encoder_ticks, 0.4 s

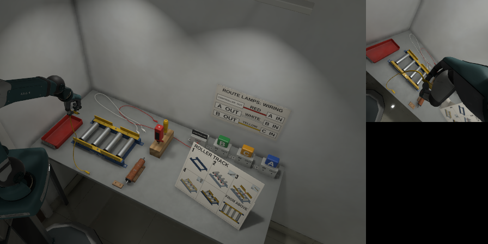R joints -55 -7 127 37 -6, 267 320 457, -8 -22 -97, 48 84 -23, 0, tips 18 35 106, 19 56 108, 7 45 62. Torso joints 784. Base. Camera 562 -690 1473, 15 66 -73, 99 -15 7
1419,1963,3493,2468,1979,0,18,35,106,19,56,108,7,45,62,784,0,0,2048

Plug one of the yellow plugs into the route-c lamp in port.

1407,1941,3307,2732,1979,0,19,44,102,20,48,103,7,45,62,784,0,0,2048
